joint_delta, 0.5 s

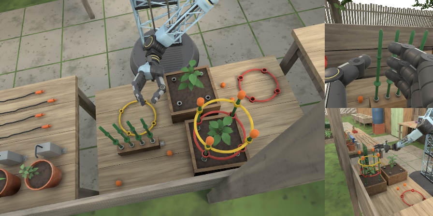R joints -47 102 -44 108 -134 72 -39, 798 -59 343, 98 -18 0, -18 -98 1, 29, tips 0 -27 176, 30 25 178, 0 25 178, -30 25 178. Torso joints 751. Base. Camera 1237 57 1158, -43 -6 -90, 8 99 -11

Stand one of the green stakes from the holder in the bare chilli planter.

R525501477457481473493499t500500500i500500500m500500500r500500500 B500500500
